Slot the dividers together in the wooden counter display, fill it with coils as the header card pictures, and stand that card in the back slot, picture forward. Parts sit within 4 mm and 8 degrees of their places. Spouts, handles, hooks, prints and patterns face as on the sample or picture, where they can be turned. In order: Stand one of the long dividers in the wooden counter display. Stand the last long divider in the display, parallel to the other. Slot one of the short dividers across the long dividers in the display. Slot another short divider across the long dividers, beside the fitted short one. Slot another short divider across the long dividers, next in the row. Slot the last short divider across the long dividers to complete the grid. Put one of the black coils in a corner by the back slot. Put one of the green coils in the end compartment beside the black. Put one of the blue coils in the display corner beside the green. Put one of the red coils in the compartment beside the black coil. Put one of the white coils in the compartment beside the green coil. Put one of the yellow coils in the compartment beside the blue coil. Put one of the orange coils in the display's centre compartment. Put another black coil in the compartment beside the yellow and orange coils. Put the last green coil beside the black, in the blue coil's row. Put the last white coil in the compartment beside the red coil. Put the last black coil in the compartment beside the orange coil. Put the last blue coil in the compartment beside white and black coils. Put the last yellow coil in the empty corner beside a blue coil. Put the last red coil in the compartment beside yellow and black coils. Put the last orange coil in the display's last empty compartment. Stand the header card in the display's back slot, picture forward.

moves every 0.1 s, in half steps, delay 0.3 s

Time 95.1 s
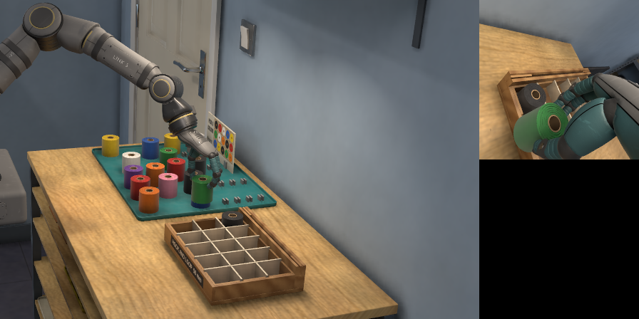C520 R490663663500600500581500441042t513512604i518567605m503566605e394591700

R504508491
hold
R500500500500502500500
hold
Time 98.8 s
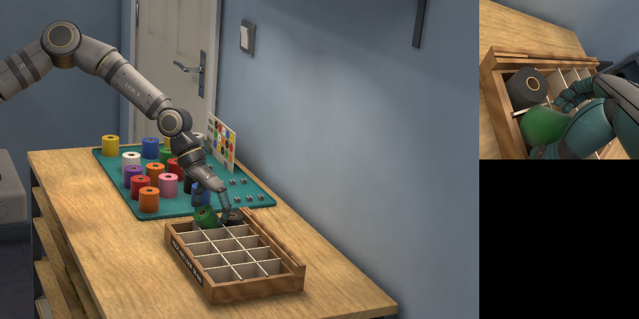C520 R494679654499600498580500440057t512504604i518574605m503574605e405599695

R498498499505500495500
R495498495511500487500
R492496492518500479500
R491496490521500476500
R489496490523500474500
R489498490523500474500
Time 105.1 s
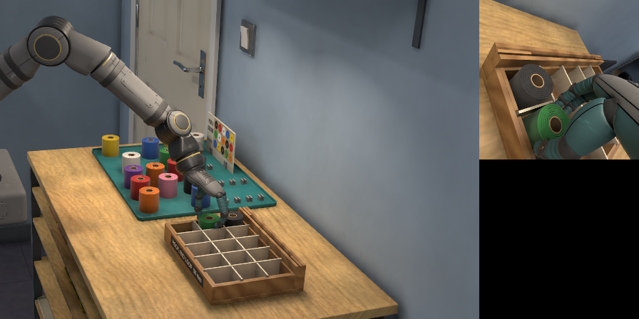C520 R494681655500600500580500440042t512511604i518566605m503566605e406590663

Rt500499500i500501500m500501500
Rt500499500i500501500m500501500
Rt500499500i500502500m500502500
Rt500498500i500502500m500502500
Rt500497500i500503500m500503500
Rt500498500
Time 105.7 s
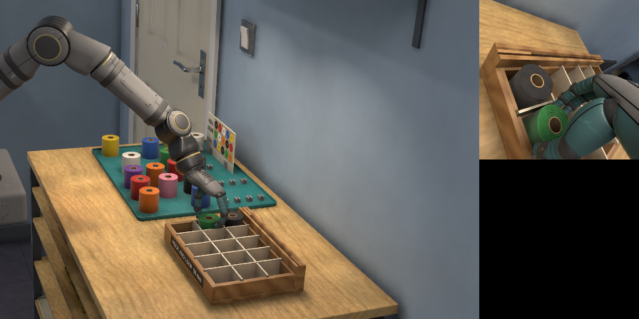C520 R494681655500600500580500440045t512509605i518567605m503567605e406590663

R500488500
R500466500i500501500
R500438500t501500500
R502412500
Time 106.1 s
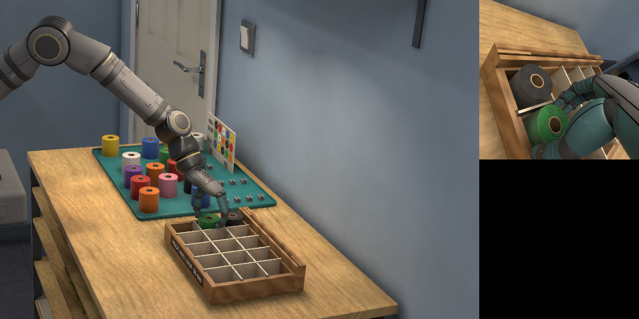C520 R494681655500600500580500440051t512507605i518570605m503570605e406590663

R500406500
R500416500
R500442500
R500468498
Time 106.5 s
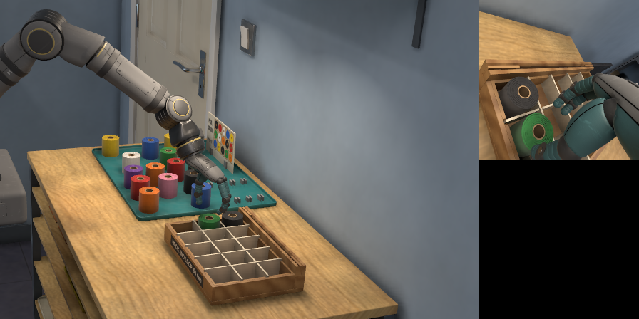C520 R494670655500600500580500440051t513507605i518571605m503571605e403586662

hold
hold
hold
hold
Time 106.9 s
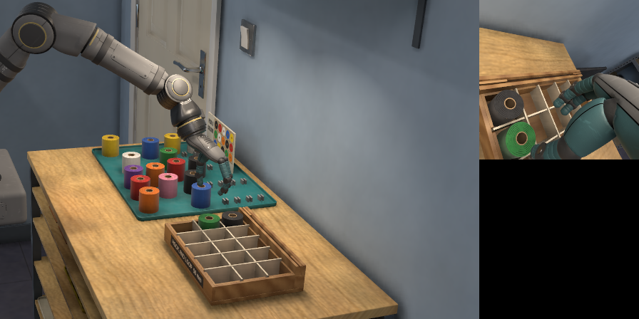C520 R494661655500600500580500440051t513507605i518571605m503571605e399583660

R502502501498500500500
R505504505496498499500
R511510510493496496500e507504521
R517514519488492493500
R521520528485488489500
R526524539480484486500
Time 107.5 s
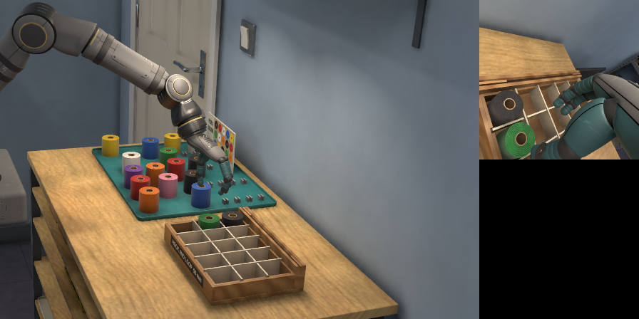C520 R494661655501600498581498441051t513507605i518571605m503571605e400583661

R529526551477478483500e514516556
R530526567477472481500e513518571
R531526585476464479500e507520581
R527524603477458481500e503522588
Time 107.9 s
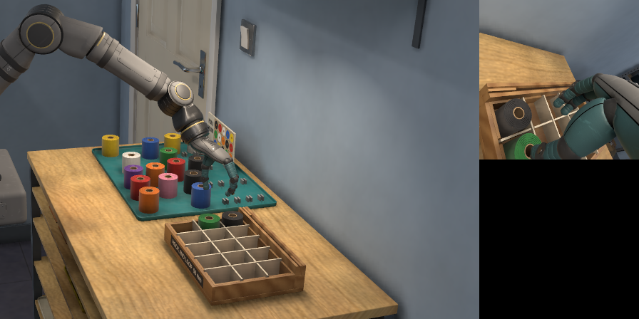C520 R499665660508599489585487449051t513507605i518571605m503571605e402585668

R521522620477450481500e494524594
R510520635476444485500e484524603
R494518645475440490500e472524606
R479514653476438495500e458524609
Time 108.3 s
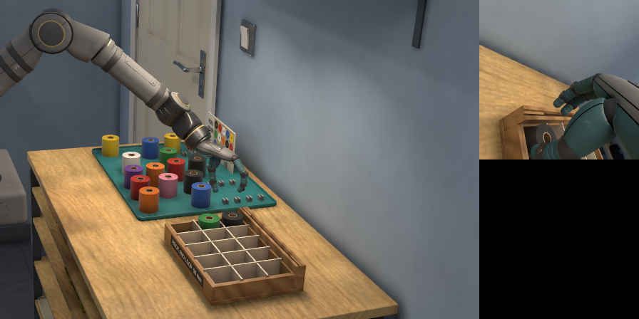C520 R503669673521596480591473468051t513507605i518571605m503571605e403588678

R467506662482438500500e444526608
R452498676496444509500e432524601
R438486686513460520500
R424478681528478532500e425516572
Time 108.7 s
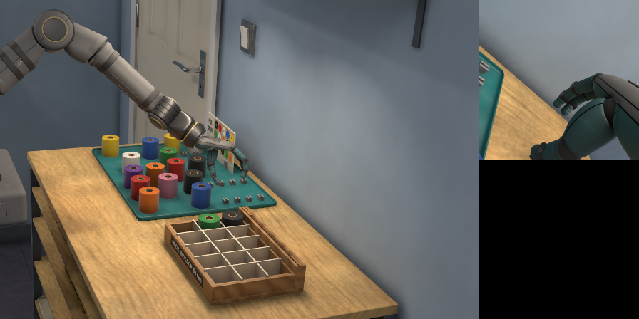C520 R503672698535591476594466505051t513507605i518571605m503571605e399592695

R414470665534496539500e429512556
R406464640530510540500e432508543
R404460614522522538500e433510539
R405456591512530534500e434510532
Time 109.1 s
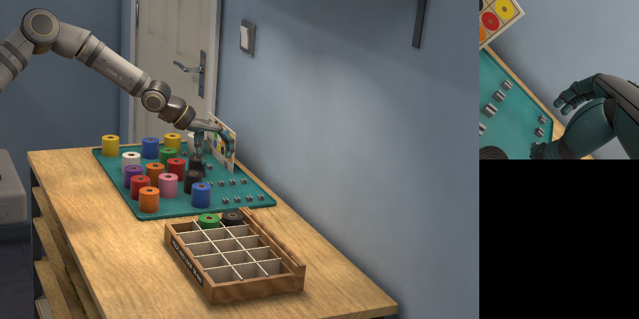C520 R492670729528596491594475525051t513507605i518571605m503571605e387596712

R410452571507534527500e439508527
R418452553503538520500e444508522
R427452540501538512500e447506517
R437454530499536506500e454506513
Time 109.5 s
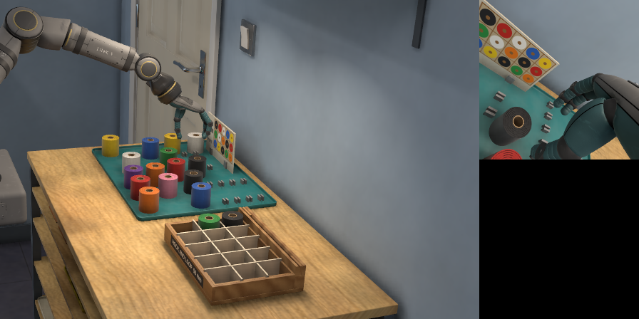C520 R475664748506600501599494511051t513507605i518571605m503571605e376597719

R447460521499530502500e461506509
R460466514498524500500e471504507
R475476506498518499500e481504505
R486486503
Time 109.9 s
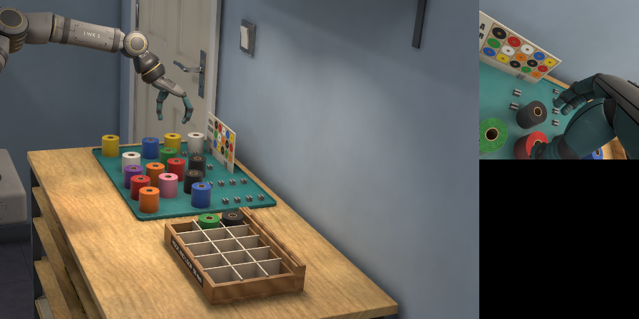C520 R462655756499600501599501488051t513507605i518571605m503571605e365599722

hold
hold
hold
hold
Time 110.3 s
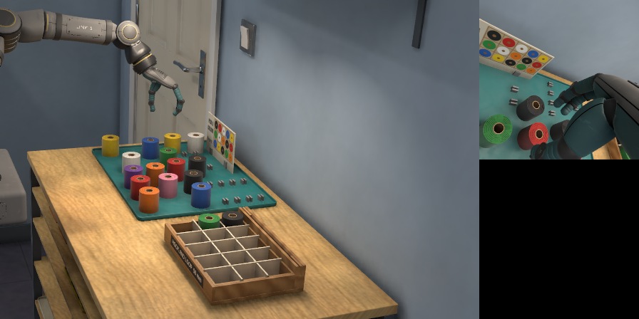C520 R458652757500600500598500480051t513507605i518571605m503571605e363599723

hold
R503498495
hold
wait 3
R492516518t500497500i500504500m500504500
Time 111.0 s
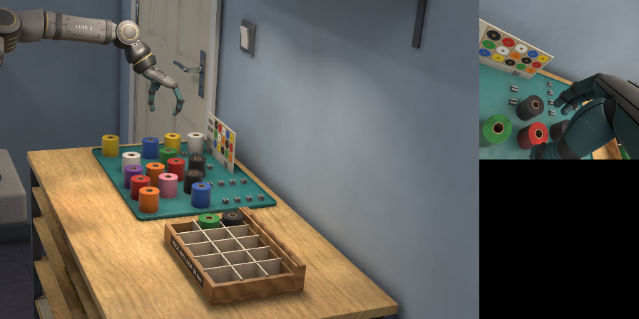C520 R458652757500600500598500480051t513507605i518571605m503571605e362599723

R483536541
R470560571
R462574589
R458582599
R458586599
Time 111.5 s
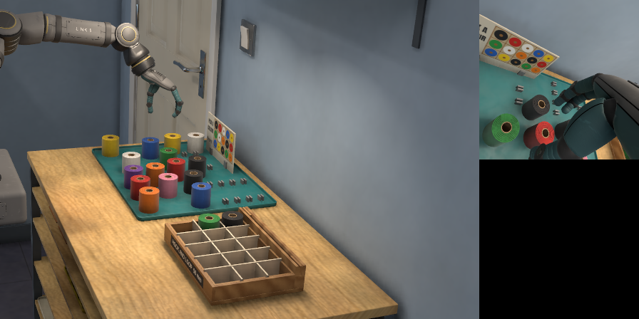C520 R456655761500600500598500480057t513505605i518574605m503574605e362601724

R467580578502500501500
R477570551
R489546523
hold
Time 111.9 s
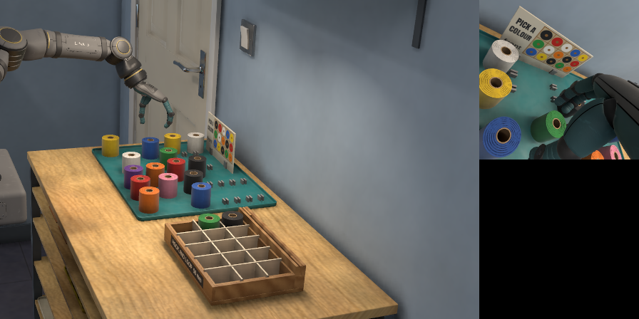C520 R449669777500600499598500480058t513504605i518575605m503574605e363612729

hold
hold
hold
hold
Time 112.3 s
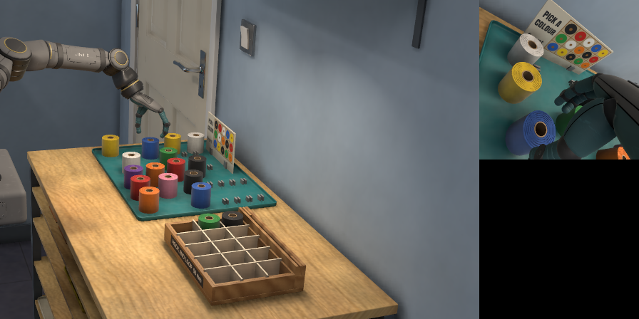C520 R447676782500600500598500480058t513504605i518575605m503574605e365618730

hold
R502498500
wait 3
R500512498
R500526498t500503500i500497500m500497500
R500536498t500505500i500495500m500495500
R501536498i500495500m500495500
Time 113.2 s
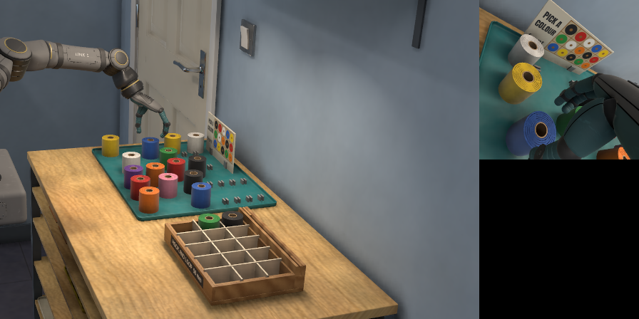C520 R447676782500600500598500480058t513504605i518575605m503574605e365618730

R501524498t500504500i500495500m500495500
Rt500504500i500495500m500495500
Rt500504500i500495500m500495500
Rt500499500i500499500m500495500
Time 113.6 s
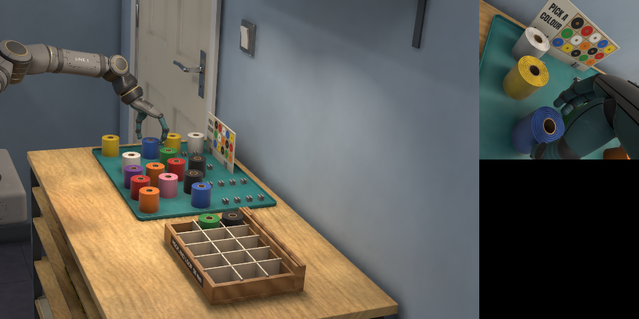C520 R447681782500600500598500480050t513508605i518570605m503570605e365620731

Rt500504500i500498500m500499500
Rt500511499i500494499m500499499
Rt501518498i499490499m500497499
Rm500495499
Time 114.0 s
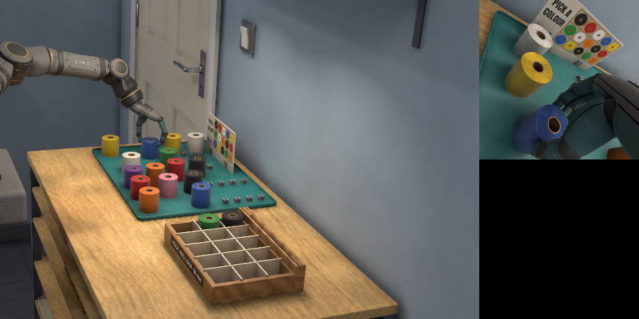C520 R447683782500600500598500480045t513509605i518566605m503565605e365621731

R501484498t501517497i499488498m500493499
R501460498t501517497
R504430485e488468495
R510408463500502500500
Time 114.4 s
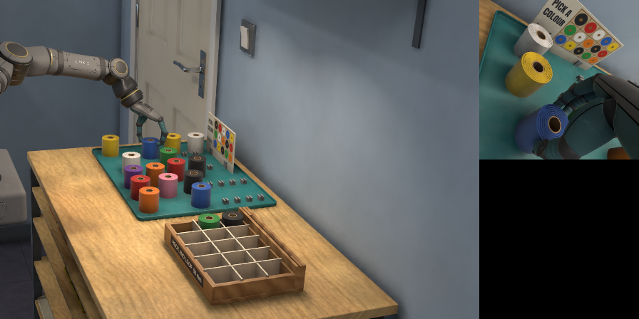C520 R447683782500600500598500480042t513512605i518566605m503566605e365621731

R519410432500504500500
R526432401500506500500
R531462379500506500500
R532482369500506500500
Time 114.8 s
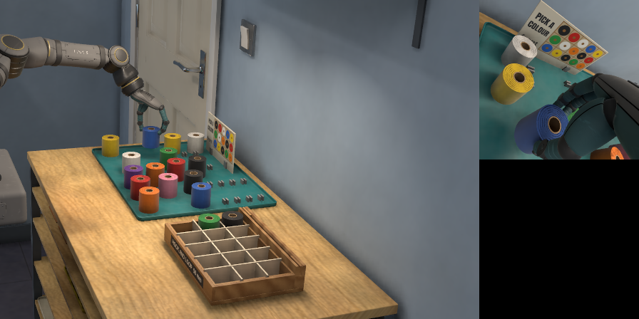C520 R448672779500600501598500480041t513511605i518565605m503565605e364616730

R533492364498506500500
R533496364498506500500
R533498364498506500500e503460477
R533498364500508500500e508462475
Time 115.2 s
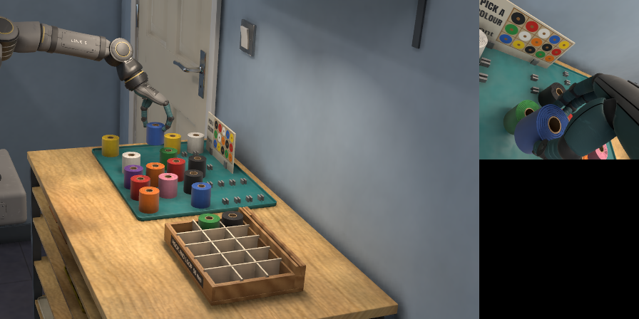C520 R454665757500600501597500476041t513511605i518565605m503565605e359602725

R535498364500508500500
R535498364500508500500
R536498366498506500500
R534496366498506500500
